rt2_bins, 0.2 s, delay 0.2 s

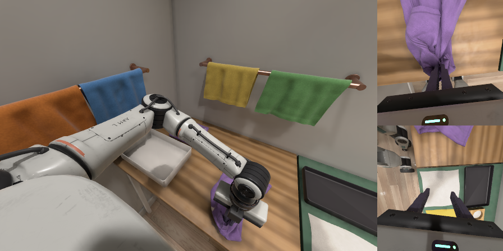R 406 -316 1014, 10 7 -99, 98 -17 9, 69. L 340 19 829, 0 -1 -100, 6 -100 1, 7. Base. Head 35 38. Camera 140 50 1354, 65 45 -62, 57 -82 0

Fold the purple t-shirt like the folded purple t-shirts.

0 128 128 128 128 128 128 118 128 127 128 128 128 128 246 126 127 129 128 128
